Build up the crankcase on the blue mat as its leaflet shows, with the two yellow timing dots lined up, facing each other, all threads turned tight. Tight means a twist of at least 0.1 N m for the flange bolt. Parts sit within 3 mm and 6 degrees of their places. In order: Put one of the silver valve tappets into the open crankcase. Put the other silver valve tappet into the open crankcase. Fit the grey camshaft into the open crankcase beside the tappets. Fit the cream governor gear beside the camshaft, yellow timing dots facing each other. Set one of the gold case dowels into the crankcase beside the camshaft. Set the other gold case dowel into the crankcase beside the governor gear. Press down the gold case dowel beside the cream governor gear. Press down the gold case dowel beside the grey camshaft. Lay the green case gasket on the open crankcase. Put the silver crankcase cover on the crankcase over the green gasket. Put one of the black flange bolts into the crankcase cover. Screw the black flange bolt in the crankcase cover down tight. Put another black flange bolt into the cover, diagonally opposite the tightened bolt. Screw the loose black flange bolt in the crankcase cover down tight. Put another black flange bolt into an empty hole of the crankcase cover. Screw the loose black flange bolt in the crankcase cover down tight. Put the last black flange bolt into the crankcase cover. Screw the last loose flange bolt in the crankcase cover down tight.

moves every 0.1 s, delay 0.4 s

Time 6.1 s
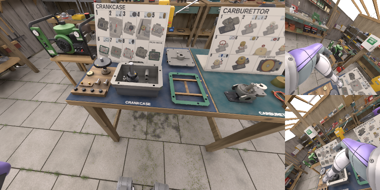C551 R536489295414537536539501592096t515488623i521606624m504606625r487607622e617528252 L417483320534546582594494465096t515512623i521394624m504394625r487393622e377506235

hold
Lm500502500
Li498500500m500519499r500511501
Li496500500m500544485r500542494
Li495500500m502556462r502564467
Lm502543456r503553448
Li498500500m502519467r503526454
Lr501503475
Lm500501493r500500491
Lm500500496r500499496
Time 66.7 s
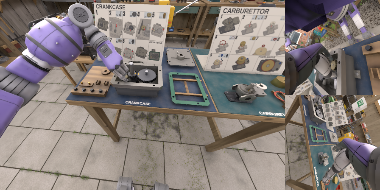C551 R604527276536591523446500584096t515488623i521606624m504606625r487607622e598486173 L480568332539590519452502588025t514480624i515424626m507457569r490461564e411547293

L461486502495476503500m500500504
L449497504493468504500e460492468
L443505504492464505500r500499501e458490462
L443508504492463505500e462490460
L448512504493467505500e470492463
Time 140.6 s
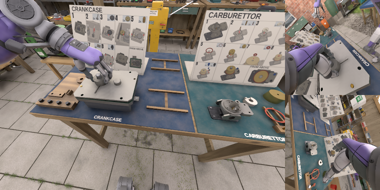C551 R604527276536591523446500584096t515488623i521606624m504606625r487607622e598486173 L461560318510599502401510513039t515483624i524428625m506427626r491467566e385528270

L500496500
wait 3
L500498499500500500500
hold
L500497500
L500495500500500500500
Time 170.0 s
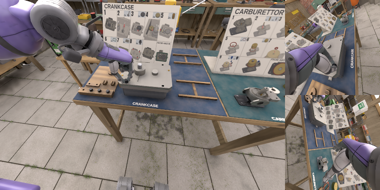C551 R604527276536591523446500584096t515488623i521606624m504606625r487607622e598486173 L485561319505600502408505462001t516465624i516442625m507455563r490457556e393512278

L501500500500555501500
L501500500500556501500e546503532
L500500500500555500500
L500500500500554500500e548499523
L500500500500547501500
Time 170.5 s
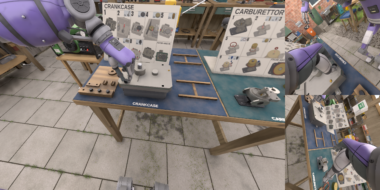C551 R604527276536591523446500584096t515488623i521606624m504606625r487607622e598486173 L485561319505600498414505550001t516464624i516442625m507455563r490457556e403516289

L500500500500528501500
hold
hold
hold
Lt500490497i502511496
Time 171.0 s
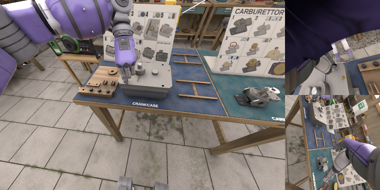C551 R604527276536591523446500584096t515488623i521606624m504606625r487607622e598486173 L485561319501600494487506599001t516465624i516442625m507455563r490457556e427518302

L500499500501498500500t500498499i500503499
L500499500501495500500t500501500i500499500
L500499500500492500500t500501500i500499500
L500499500500486500500t500502500i500498500
L500500500500478500500t500502500i499498500e480498492
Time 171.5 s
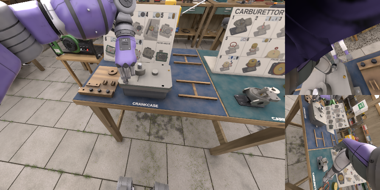C551 R604527276536591523446500584096t515488623i521606624m504606625r487607622e598486173 L485561319501600494490506599001t516465624i516442625m507455563r490457556e429518303

L499500500500463500500t500503500i499497500
L499500500500448500500m500500502r500501502e454499478
L498500500500440499500i500498500m500501505r500501505e448496469
L499499500500440499500t499501500m500501504r500501505
L499499499500441499500m499501507r500501505
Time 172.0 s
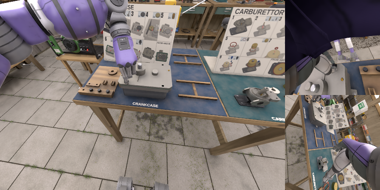C551 R604527276535591523446500584096t515488623i521606624m504606625r487607622e598486172 L485561319502600496463505593006t516468624i515439625m507455563r490457556e424518301

L500499499500442499500t499501500r500501505e465487465
L500500499500449499500m499500505r500501505
L500499499501456499500m500500502e486482479
L500500499501459499500m500500502
L501500499500460499500m500500502e497495495
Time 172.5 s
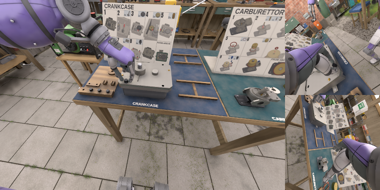C551 R604527276535591523446500584096t515488623i521606624m504606625r487607622e598486173 L485561319504600499401504512008t515470624i515436626m506457569r490459561e400516286

L501500500500460499500e501509505
L500500501500459500500e508513514
L500500500500453500500e520509524
L501499500500447500500
L502499500500442500500
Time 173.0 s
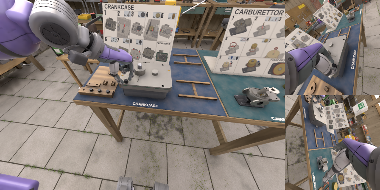C551 R604527276536591523446500584096t515488623i521606624m504606625r487607622e598486173 L485561319504600503421505438009t515470624i515436626m506457574r490460566e393509277

L501499501500441500500e558478535
L501501500500439501500e566467528
L501501500500439502500e567459517
L500500500500440502500e562461507
L500499500500441501500e554469501
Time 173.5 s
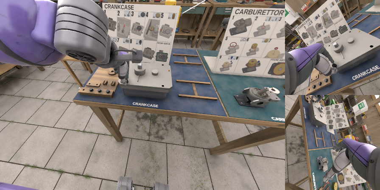C551 R604527276536591523446500584096t515488623i521606624m504606625r487607622e598486173 L485561319501600504502504400009t515470624i515436626m506457574r490460566e406510290

L500499500500458501500e536479498
hold
L500500500500497500500
hold
L500500500500500500500t500499500i500502500
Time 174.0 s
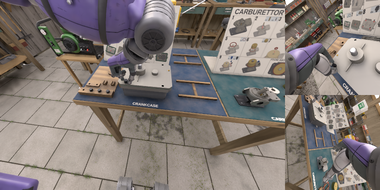C551 R604527276536591523446500584096t515488623i521606624m504606625r487607622e598486173 L485561319496600503589505454009t515470624i515436626m506457574r490460566e438493298

Lt500496500i500506500
hold
L500500500500501500500t500496500i501506500
Lt500496500i500503500
L500500500500502500500t500501500
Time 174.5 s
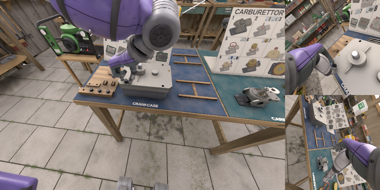C551 R604527276536591523446500584096t515488623i521606624m504606625r487607622e598486173 L485561319495600502592505460008t515470624i515437626m506457574r490460566e442491297

L500500500500502500500t500495498i501508497m500500499
L500500500500502500500t501489496i503514494m500500497r500500497
L500500500500503500500t501483494i503518492
L500500500500509500500i503517493m500500497r500500497
L500500500500518500500m500500497r500500497
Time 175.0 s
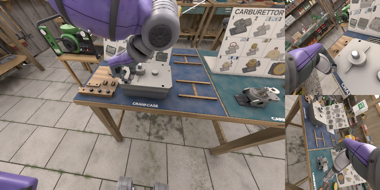C551 R604527276536591523446500584096t515488623i521606624m504606625r487607622e598486173 L485561319495600502591505459003t515467624i516441626m506457574r490460566e441490297

L500500500500532500500t502485495m500500497
L500500500500546500500m500500497r500500497e464498489
L500500500500554500500e449510488
L500500500500556500500i503516494m500500497r500499497e438531489
L500500500500556500500
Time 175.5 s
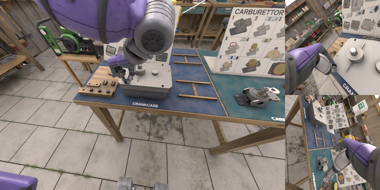C551 R604527276536591523446500584096t515488623i521606624m504606625r487607622e598486173 L485561319496600503581505441001t515465624i516443625m506456570r490460562e439490297

L499500500500556500500
L500500500500554500500m500500497r500499498
L500500500500551500500
L499500500499547500500e472515477
L500500500499545499500m500499498r500499499
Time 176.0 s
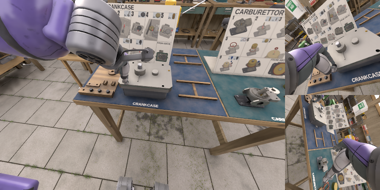C551 R604527276535591523446500584096t515488623i521606624m504606625r487607622e598486172 L485561319500600505496505400001t515465624i517443625m506456566r490459558e413499290

L500500500500542499500
L500500500500541499500
L500500501500542500500e505519511
L500500501500543500500e511523518
L500500500500549500500
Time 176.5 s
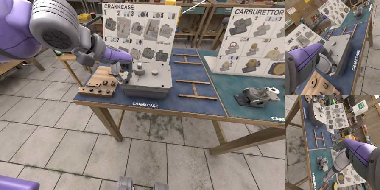C551 R604527276535591523446500584096t515488623i521606624m504606625r487607622e598486172 L485561319504600503421505439001t515465624i517442625m506456563r490457556e394510278

L500500500500553500500
L500500500500556500500
L500500500500556500500e545503534
L500500500500555500500
L500500500501556501500e550492526
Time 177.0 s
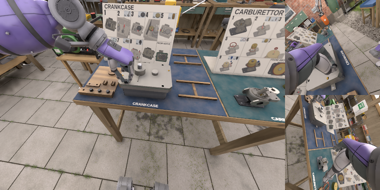C551 R604527276536591523446500584096t515488623i521606624m504606625r487607622e598486173 L485561319505600499402505516001t516465624i517442626m506455562r490457555e397519284

L500500500501557501500
L500500500501551501500e544491516
L500500500500531501500
hold
hold
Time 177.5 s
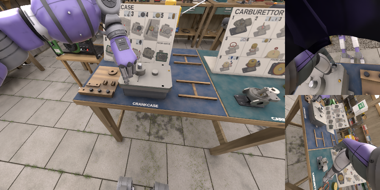C551 R604527276536591523446500584096t515488623i521606624m504606625r487607622e598486172 L485561319503600495454506588001t516465624i517442626m506455562r490457555e420521300

L499500500500500500500
hold
hold
L500499500500499500500t502490497i502512496
L500499500500498500500t500497499i500504499
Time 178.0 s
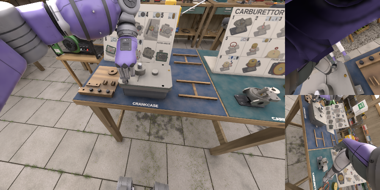C551 R604527276536591523446500584096t515488623i521606624m504606625r487607622e598486173 L485561319500600495500505600001t516465624i517442626m506455562r490457555e432519304

L500499501501495500500t500501500i500499500
L499499500501492500500t500501500i500499500
L500499500500486500500t500502500i500499500e489496496
L500500500500478500500t500503500i500498500
L499500500500465500500t500503500i499497500
L499500500500453500500t500501500i499497499e458502482
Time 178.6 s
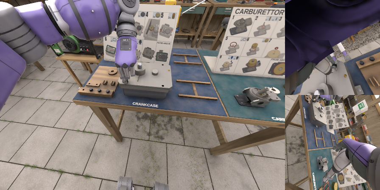C551 R604527276536591523446500584096t515488623i521606624m504606625r487607622e598486172 L485561319500600495497505600003t515466624i516441626m506455562r490457555e431519304

L499500500500446499500t500501500i499497499m500501503r500501503
L499500500500443499500m500501504r500501505e451498471
L499499500500444499500m500501508r500501506
L500499500500445499500t500501500m500499505r500501505e461490466
L500500499500448499500m500500503r500501505
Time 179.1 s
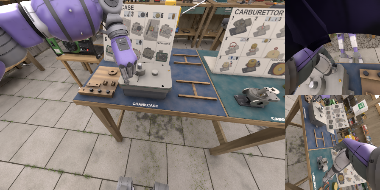C551 R604527276535591523446500584096t515488623i521606624m504606625r487607622e598486172 L485561319502600496448504585008t515469624i516438626m506455562r490457555e418518299

L500499499501452499500m500500502r500501504e478486474
L500499499500455499500m500500502r500501503
L500500499500458499500m500500502
L500501499500459500500m500500502
L501500499500457500500m500500502e504503506
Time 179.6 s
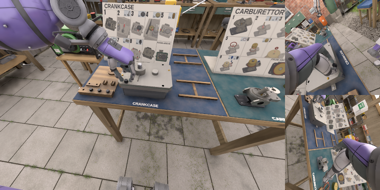C551 R604527276535591523446500584096t515488623i521606624m504606625r487607622e598486173 L485561319504600500400504502009t515470624i516435625m506456569r490459563e397515283

L501500500500454500500m500500502e511511517
L500500501500450499500m500500502
L501499501501448499500
L501499501500446500500
L501499500500444501500e558478534
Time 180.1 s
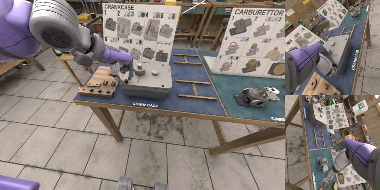C551 R604527276536591523446500584096t515488623i521606624m504606625r487607622e598486173 L485561319503600503428504431009t515470624i516435625m506457572r490460566e394511279

L501500500500443501500e562474528
L501500500500445501500e561466516
L500501500499444501500e558467508
L500500500499443502500e554469502
L500500500500456501500e540479499
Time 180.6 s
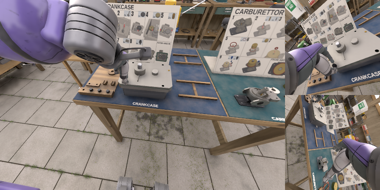C551 R604527276536591523446500584096t515488623i521606624m504606625r487607622e598486173 L485561319501600505515505401009t515470624i516435625m507457574r490460566e413506294

L501499500501478501500
L500500500500494500500
hold
hold
Lt500497500i500503500
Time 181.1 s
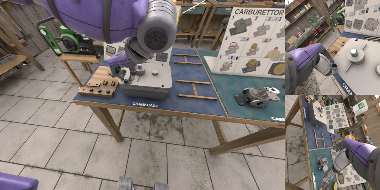C551 R604527276536591523446500584096t515488623i521606624m504606625r487607622e598486173 L485561319496600502587505451009t515470624i516435625m507457574r490460566e440492298

L499501500
Li500504500
L500500500500501500500t500497500i500504500
L500500500500502500500i500504500
L500500500500502500500t500497500i500504500
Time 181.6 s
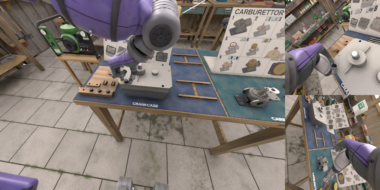C551 R604527276536591523446500584096t515488623i521606624m504606625r487607622e598486173 L485561319495600502592505460008t515470624i516436625m507457574r490460566e441491298

L500500500500502500500t500502500
L500500500500504500500t500495498i501505498m500500499
L500500500500511500500t501488497i502511496m500500497r500500497
L500500500500520500500t502483495i503516494
L500500500500536500500t501485495m500500497r500500497e474496492
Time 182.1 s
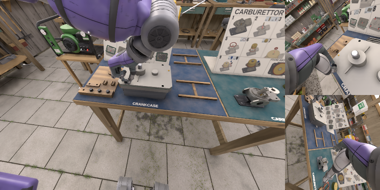C551 R604527276536591523446500584096t515488623i521606624m504606625r487607622e598486173 L485561319495600503591505459003t515467624i516441625m507457574r490460566e441491298

L499500501500552500500t501484495i503516494m500500497r500500497
L499500500500558500500m500500497r500500497e442517487
L500500500500561500500m500500497e431535485
L499500501500560500500m500500497r500500497
L499500501500560500500
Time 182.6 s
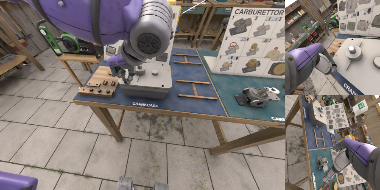C551 R604527276535591523446500584096t515488623i521606624m504606625r487607622e598486173 L485561319496600504573505432001t515465624i516442625m507456571r490460563e435491296

L499500500500553500500m500500497r500499497
L499500500500549499500e467518473
L500500501500546499500
L500500501500543499500t502485495m500499498r500499499
L500500501499542500500
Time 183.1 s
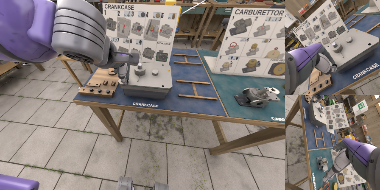C551 R604527276535591523446500584096t515488623i521606624m504606625r487607622e598486173 L485562319501600505474505403001t515465624i517443625m507456567r490460559e403504286

L500500501499542500500e503506506
L500500501499544500500r500499499
L500500500499545500500
L500500500499550500500e525508527
L500500500499556500500
